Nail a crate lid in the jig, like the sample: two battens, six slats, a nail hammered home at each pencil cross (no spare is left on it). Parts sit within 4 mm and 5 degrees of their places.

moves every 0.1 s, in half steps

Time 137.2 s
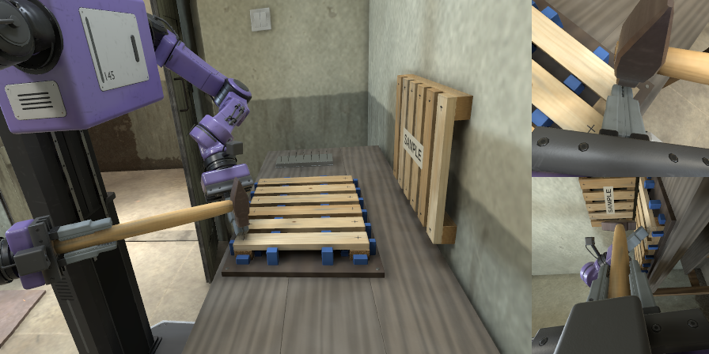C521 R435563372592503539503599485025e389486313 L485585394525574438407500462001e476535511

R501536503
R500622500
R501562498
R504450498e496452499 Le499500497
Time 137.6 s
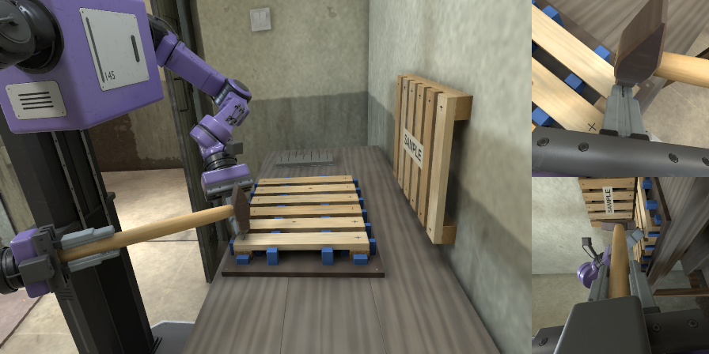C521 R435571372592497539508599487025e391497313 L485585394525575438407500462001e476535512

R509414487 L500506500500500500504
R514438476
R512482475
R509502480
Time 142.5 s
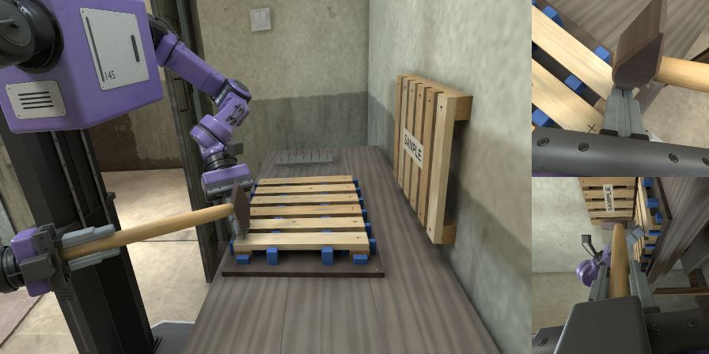C521 R435571372592497540509599486025e390495313 L485585394525575439407500462001e476536511

R501458498
R504426498
R501448498
R501524503
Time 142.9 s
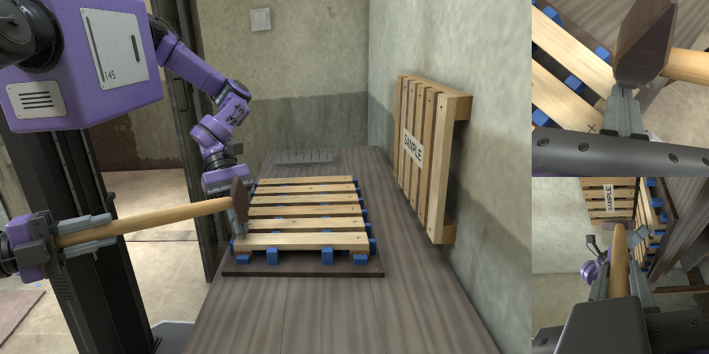C521 R435564372592502540504599484025e389487313 L485585394525575439407500462001e476535511

R499580502
R502534501
R503452499
R503422499
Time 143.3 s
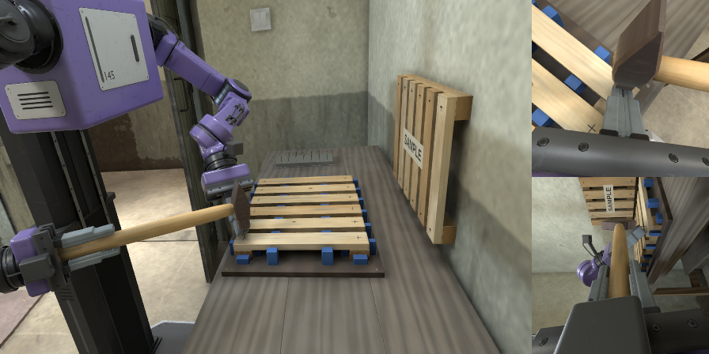C521 R435567372592502540505599485025e390494313 L485585394525575439407500462001e476535511

R502446501
R499526502
R499584502
R500546500
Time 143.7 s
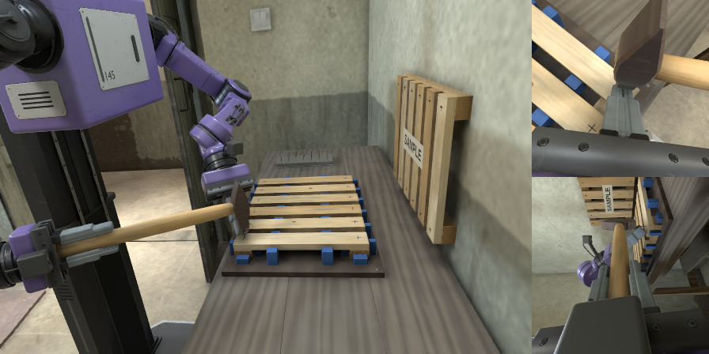C521 R435570372592500540507599486025e390492313 L485585394525575439407500462001e476536511

R503468499
R503438499e485428497 Le498502499
R502456501
R501532503
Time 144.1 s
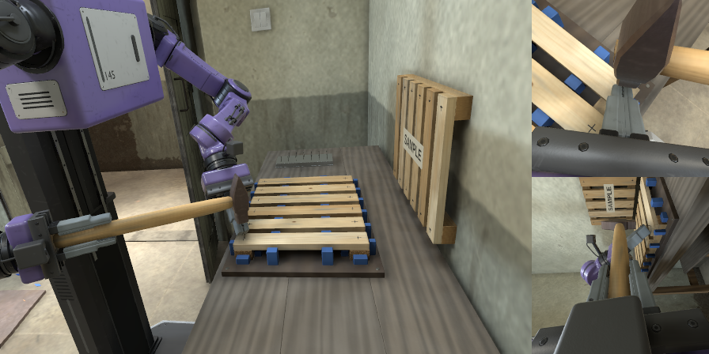C521 R435564372592502540504599484025e389488313 L485585394525575439407500462001e476536511

R501588503
R502538501
R501450498
R504418498
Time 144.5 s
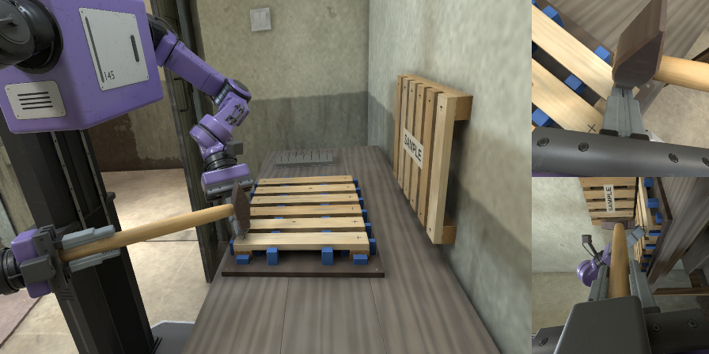C521 R435568372592501540505599485025e390495313 L485585394525575439407500462001e476536511

R503442499
R501528503
R498588503
R500538500
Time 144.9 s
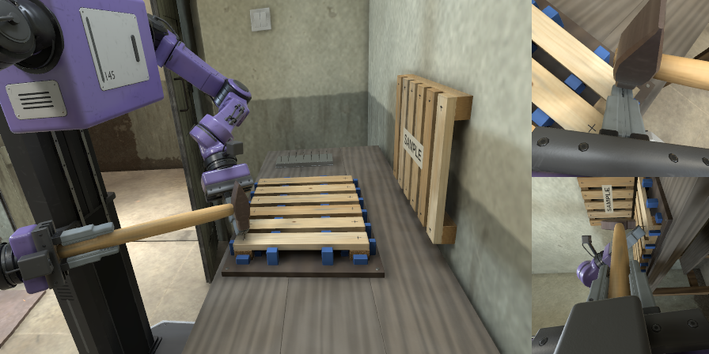C521 R435570372592499540507599486025e390493313 L485585394525575439407500462001e476536511

R503446499e493450500 Le500500500
R504412498
R502438501
R501528503
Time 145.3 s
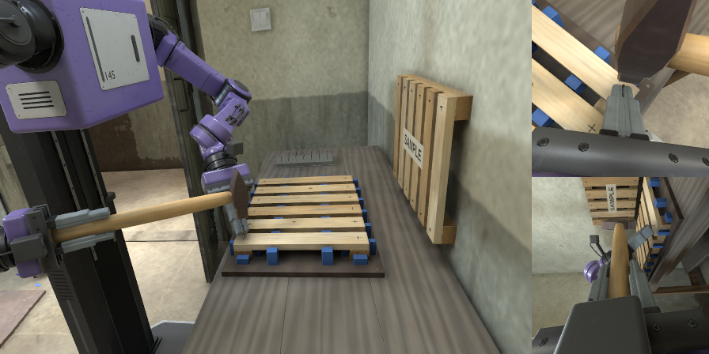C521 R435561372592502540504599485025e388485313 L485585394525575439407500462001e476536511

R499592504
R499538502
R503444499
R507420486
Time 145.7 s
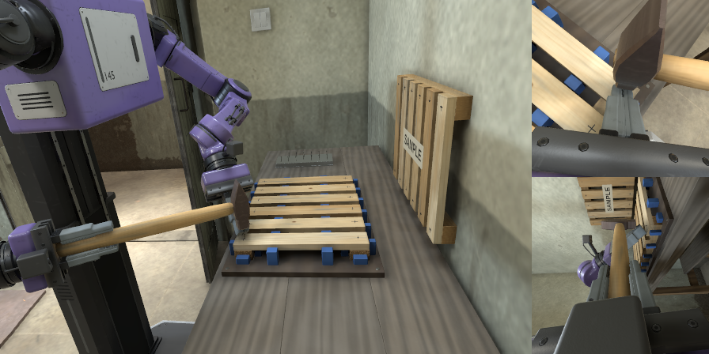C521 R435565372592503540504599485025e390492313 L485585394525575439407500462001e476535511

R512448475 L499506502
R511488473
hold
R504502491
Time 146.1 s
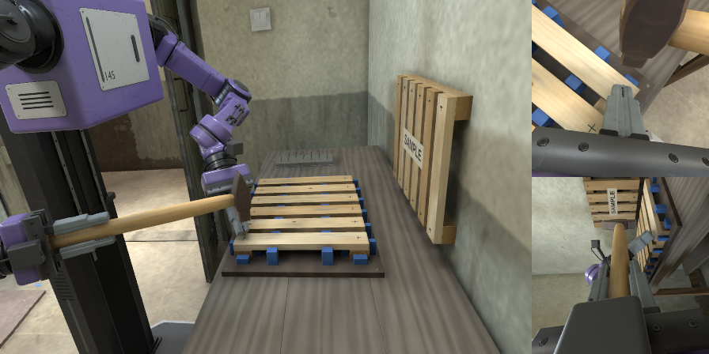C521 R437562368592502540505599485025e388484313 L485585394525575439407500462001e476536511

hold
hold
hold
hold
R494504515
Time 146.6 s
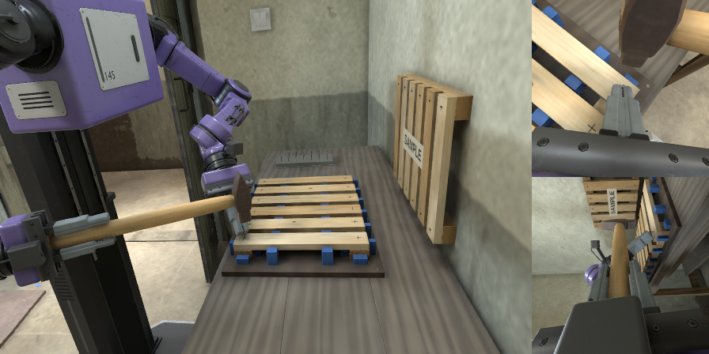C521 R437562368592502540505599485025e388484313 L485585394525575439407500462001e476536511

R490510529
R490510529503498495500
R494514520
R496554509
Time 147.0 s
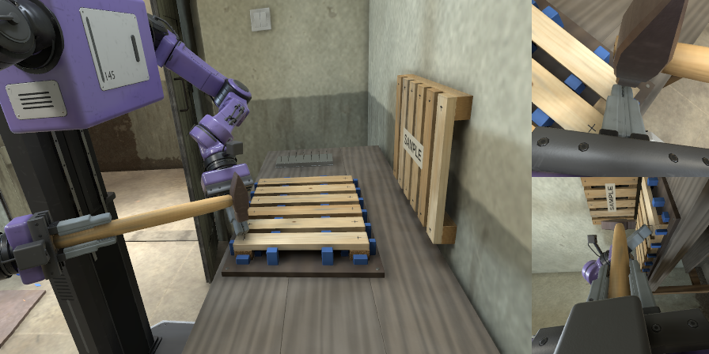C521 R435564372591501541505599485025e389488313 L485585394525575439407500462001e476536511

R498586506
R501536503
R503456499
R502426497
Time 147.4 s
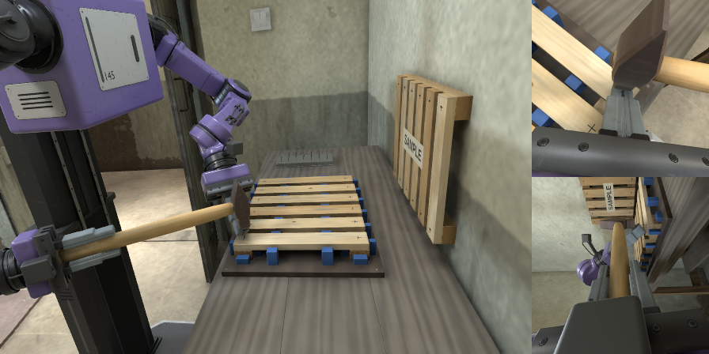C521 R435568372591500541506599486025e391496313 L485585394525575439407500462001e476536511

R501448498 L499506502502500501504
R499524502
R499580504 L500506500502500501490
R502534501 L500506500502500501504
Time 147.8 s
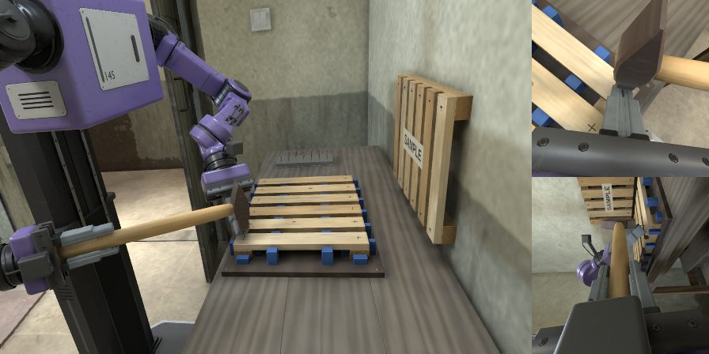C521 R435570373591499540507599486025e390493313 L485585394525575439407500462001e476536511

R503450499e493456500 L500506500502500501490e500500500
R504420498
R502444501
R501526503
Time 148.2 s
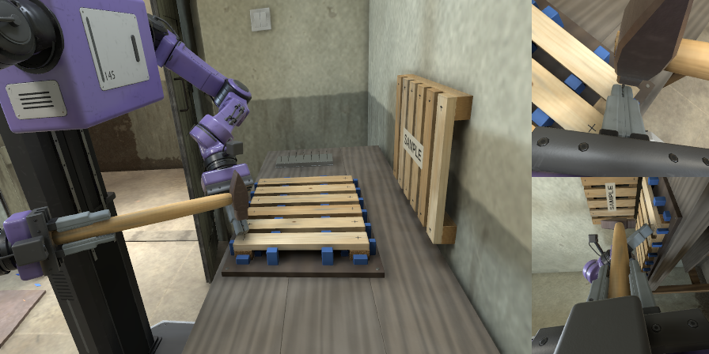C521 R435562372591502541505599485025e388486313 L485585394525575439407500462001e476536511

R499584504
R500546500
R503468499
R503438499
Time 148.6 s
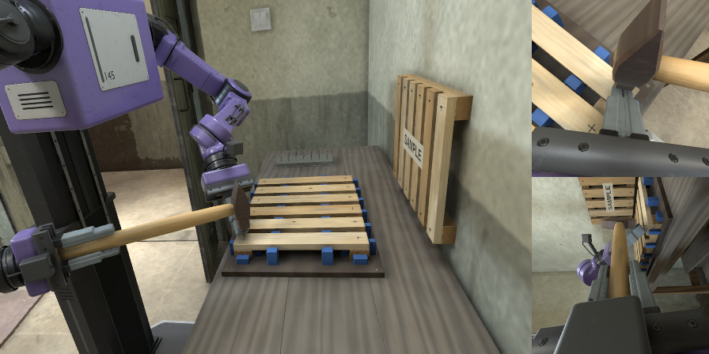C521 R435567372591501541505599486025e390494313 L485585394525575439407500462001e476535511

R502456501
R499532502
R499588502
R500538500
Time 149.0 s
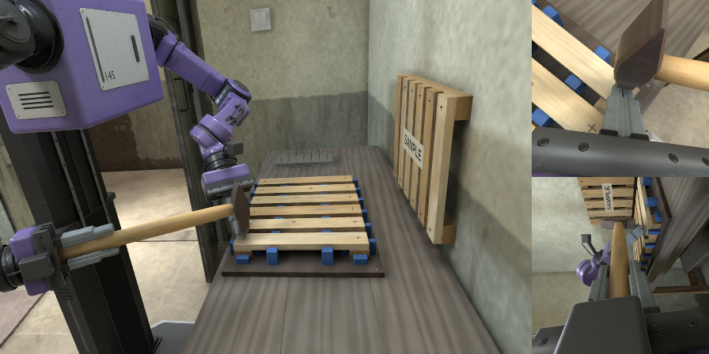C521 R435571372591498541508599487025e390494313 L485585394525575439407500462001e476536511

R503450499
R503416499
R502440501
R501526503
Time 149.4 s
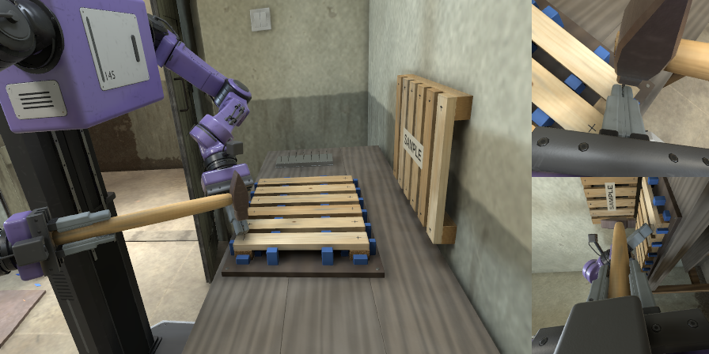C521 R435563373591502541505599485025e388486313 L485585394525575439407500462001e476536511

R501588503
R500538500
R503446499e493450500 Le500500500
R504412498
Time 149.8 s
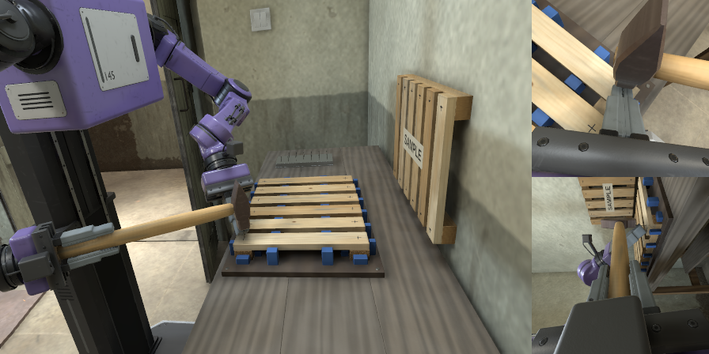C521 R435566372591502540504599486025e390494313 L485585394525575439407500462001e476535511

R503438499499500497500
R501528503
R499592504
R499540502
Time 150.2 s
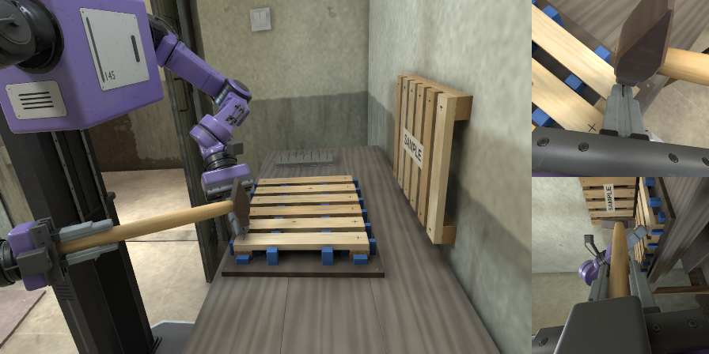C521 R435569373592500540506599486025e390492313 L485585394525575439407500462001e476535511

R501446498
R508420484
R512448472
R512488472
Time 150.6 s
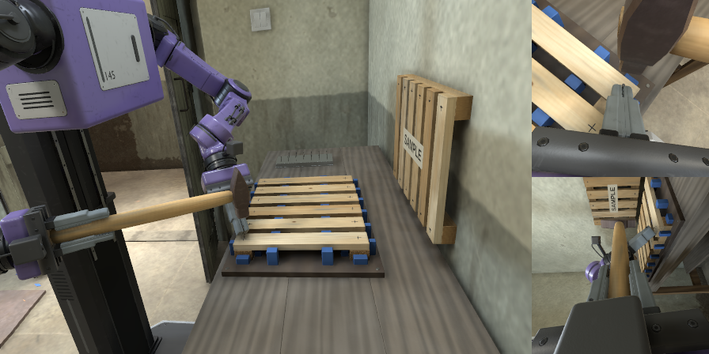C521 R436561370591501541505599485025e388484313 L485585394525575439407500462001e476535511

hold
hold
hold
R502498501
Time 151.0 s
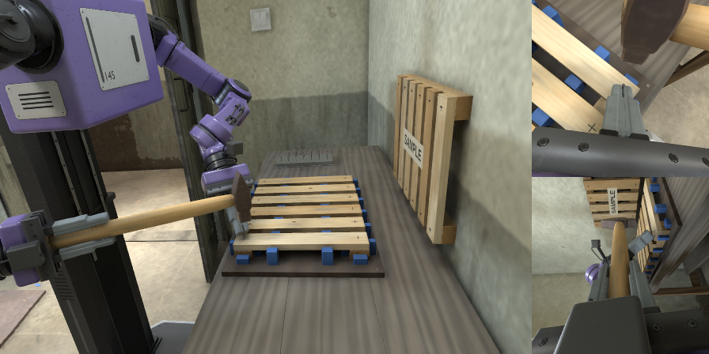C521 R436562368591501540505599485025e388484313 L485585394525575439407500462001e476535511

hold
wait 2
L500500500
L500496500500500500500
L498494499492500497500
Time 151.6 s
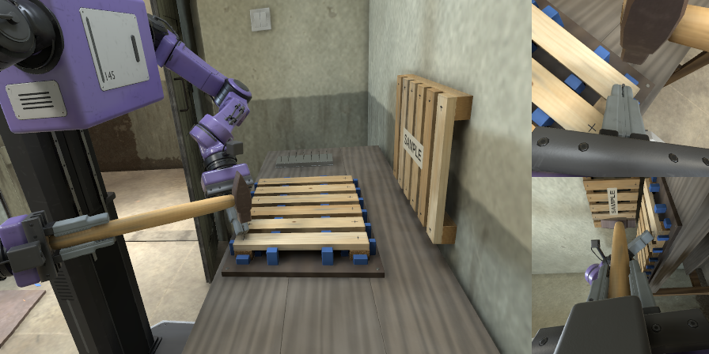C521 R437562368591501540505599485025e388484313 L485585394525575439407500462001e476535511

L499492497485500494500
L498496499485500494500
L500502500
L500506500
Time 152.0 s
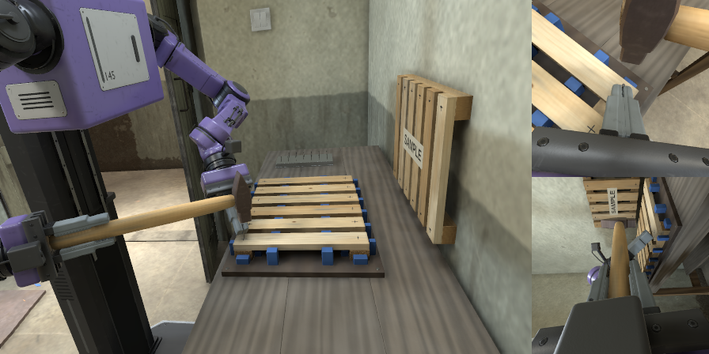C521 R437562368591501540505599485025e388484313 L485584394527570434407500462001e474537513

L500508500
L500508500
hold
hold
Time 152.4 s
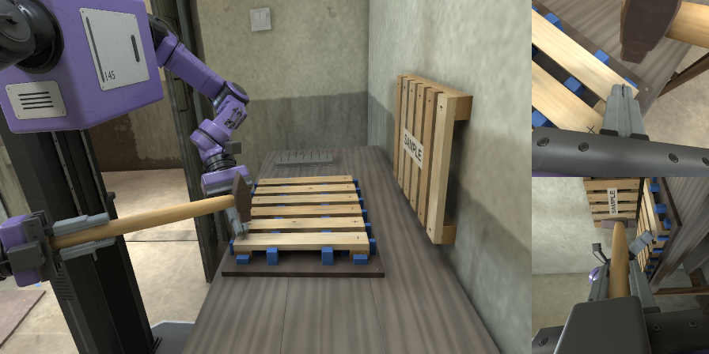C521 R437562368591501541505599485025e388484313 L485585393527569433407500462001e474538514

hold
R494496515505500496500
R491496528508498498500
R490496529
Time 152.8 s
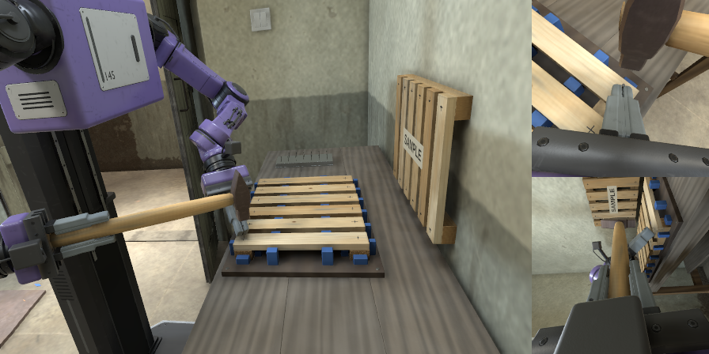C521 R436562371591502541504599487025e388485313 L485585393527569433407500462001e474538514

hold
hold
hold
hold
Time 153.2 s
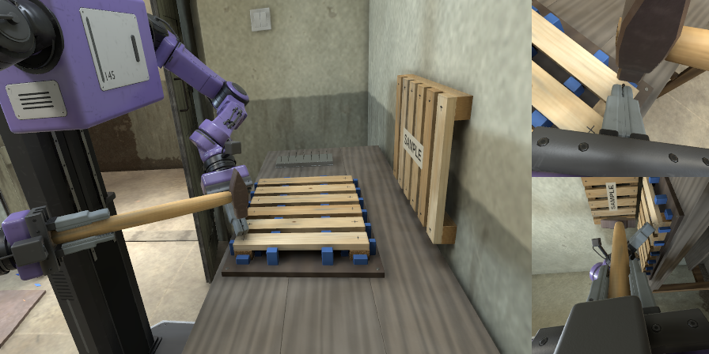C521 R435562372591502541504599488025e388486313 L485585393527569433407500462001e474538514

R501552503
R499590504503500495500
R501546503
R503462499
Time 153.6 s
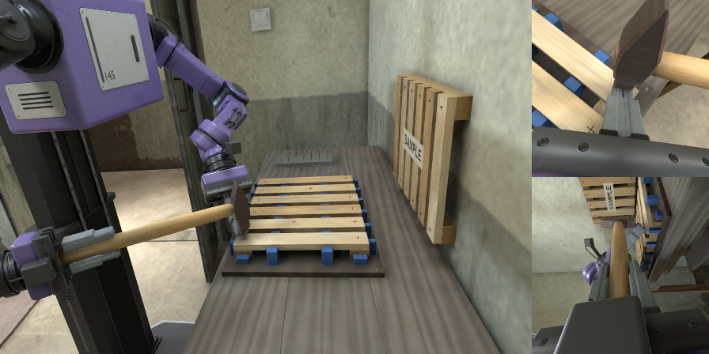C521 R435570372591498541507599490025e391497313 L485585393527570434407500462001e474538514

R503430499
R503440499
hold
hold
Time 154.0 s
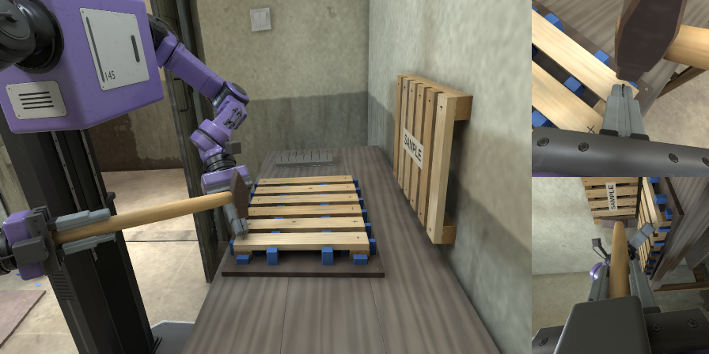C521 R435562372591501541504599489025e387486313 L485585393527569433407500462001e474538513

hold
hold
hold
R498560503
R497602505
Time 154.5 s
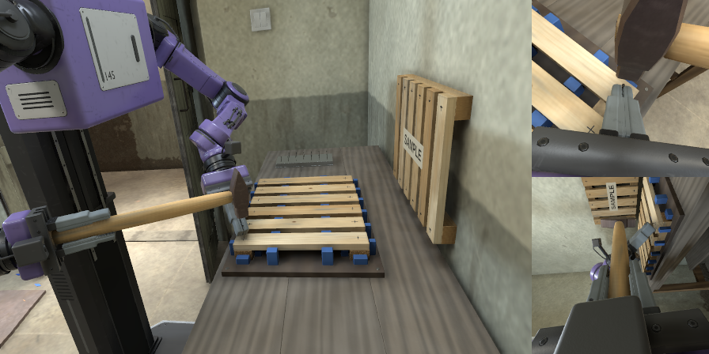C521 R435563372591501541504599489025e388487313 L485585393527569433407500462001e474538514

R499552504501498496500
R503458499e493460500 Le500500500
R504424498
R502436501
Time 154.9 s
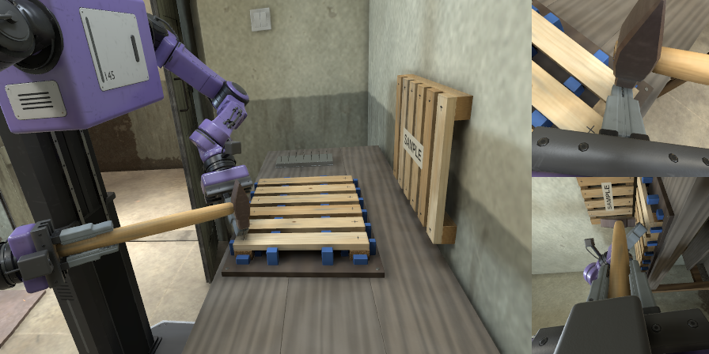C521 R435566372591502542503599488025e389489313 L485585393527570433407500462001e474538514

R502466501
hold
hold
hold
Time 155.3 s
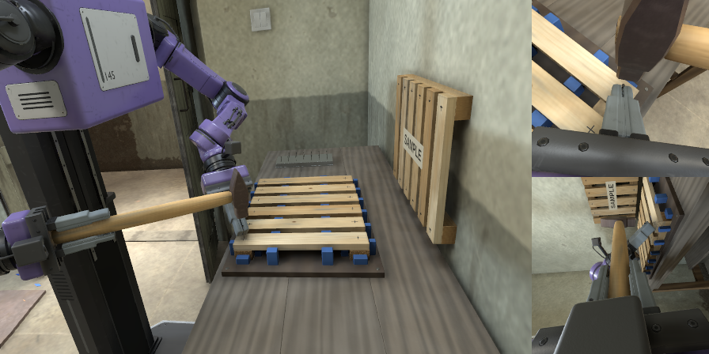C521 R435562372591502542504599488025e388485313 L485585394527569433407500462001e474538514

hold
R499564502
R498608506
R499556504
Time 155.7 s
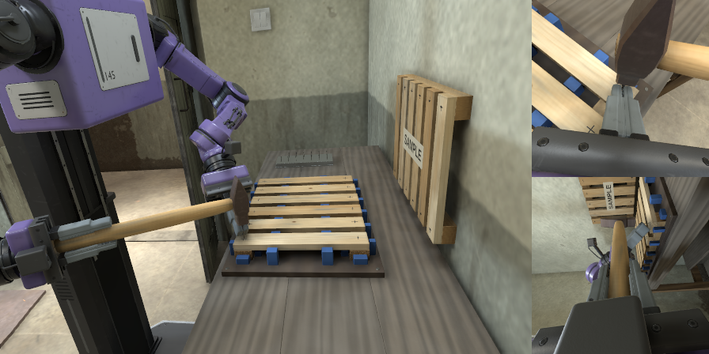C521 R435569372591501541504599488025e390493313 L485585394527569433407500462001e474538514

R503456499 L500506500502500501504
R504420498 L500506500502500501490
R503432499
hold
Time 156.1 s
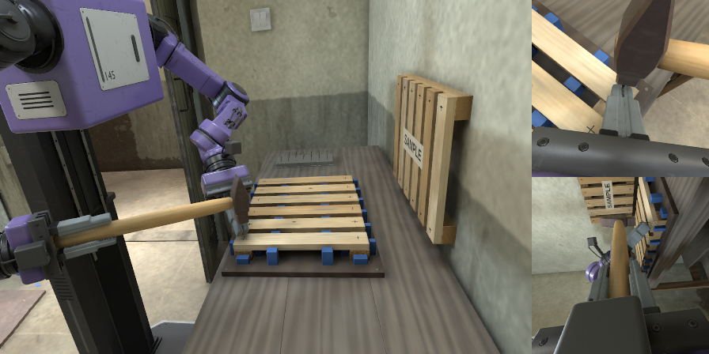C521 R435563373591503542503599488025e388486313 L485585393527570433407500462001e474538513

hold
R501494498502500494500
hold
hold
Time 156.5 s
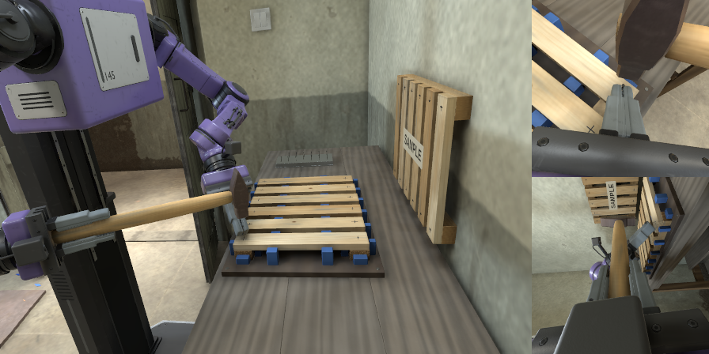C521 R435562372591501542504599488025e388485313 L485585393527570434407500462001e474538513

hold
hold
hold
R499562504
R498604506503500495500
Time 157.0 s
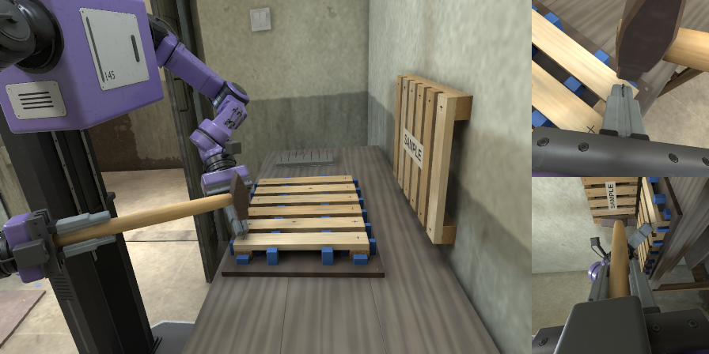C521 R435566373591501541505599488025e388487313 L485585394527570434407500462001e474538513

R499554504
R503458499
R504422498e478408497 L500506500500500500504e499500497
R503434499 L500506500500500500490e496504499
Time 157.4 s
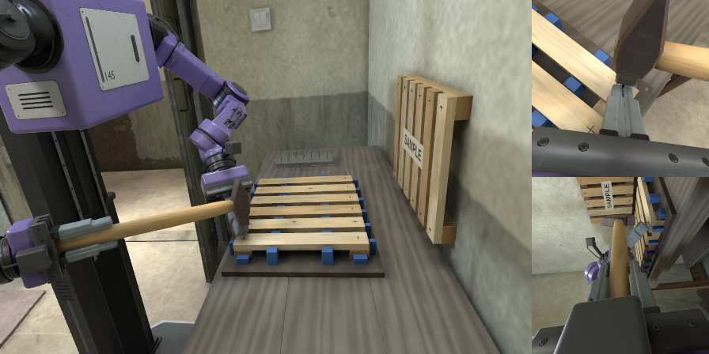C521 R435564373591502542503599488025e389489313 L485585393527569433407500462001e474537513

R502466501
hold
hold
L500506500502500501504
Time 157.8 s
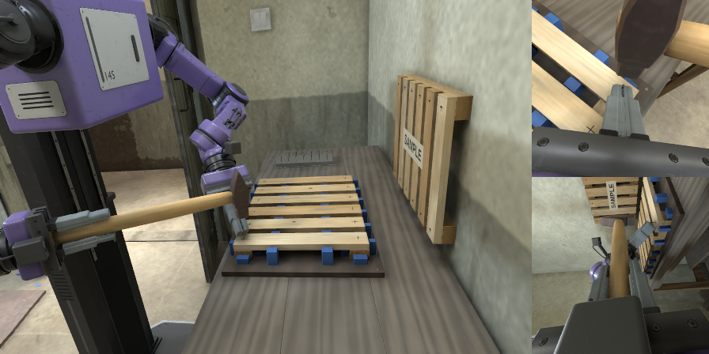C521 R435562373591501542504599489025e388486313 L485585393527569433407500462001e473538514

L500506500502500501490
hold
hold
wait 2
R494474501506498485500 L500506500502500501512
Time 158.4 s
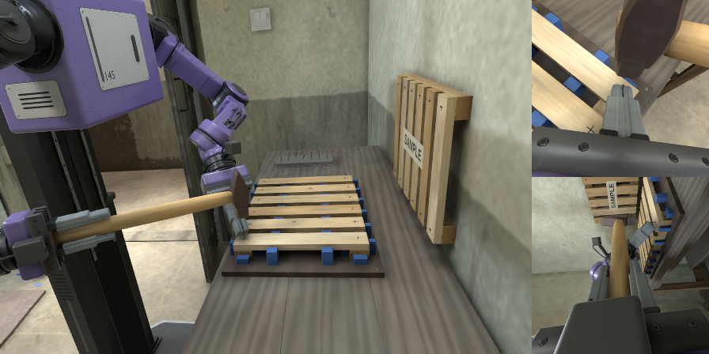C521 R435562373591501542504599489025e388486313 L485585393527569433407500462001e473538513

R488454504508498474500 L499502504
R484436506510498463500 L491478523
R482434509510498463500 L482454548
R486450507508498471500 L470436572
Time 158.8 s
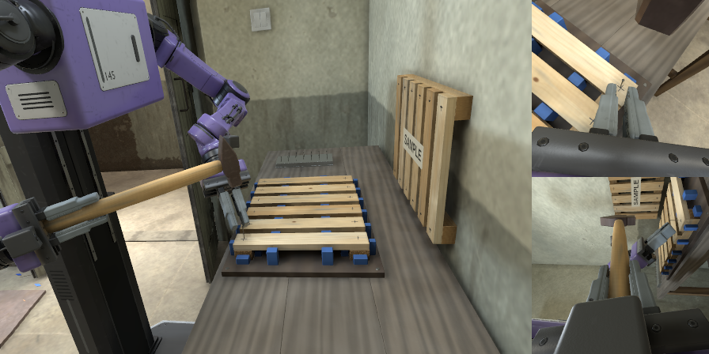C521 R433553373589485542520598493025e388487313 L483581397527570434407500462013e474537516

L464438585
R495486504 L471456567
L483476539
R500496500502500494500
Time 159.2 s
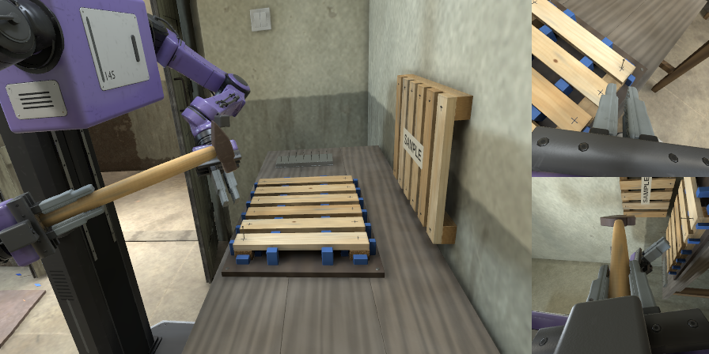C521 R432551374588481543524597494025e388486313 L479574407527570434407500462013e474533527

L498498503
L499500502
hold
hold
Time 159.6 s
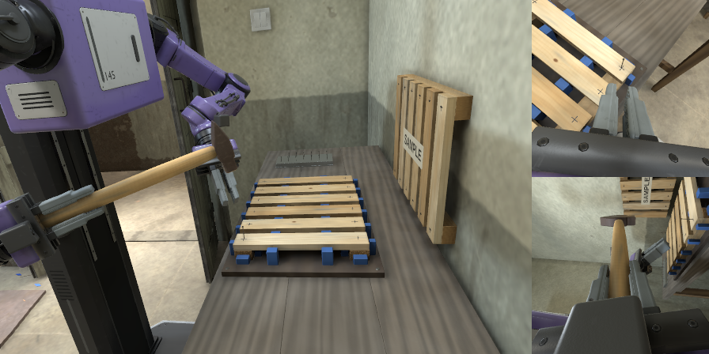C521 R432551374588481543524597494025e388487313 L479574407527570434407500462013e475532527

hold
R501494503 L499500502
hold
hold
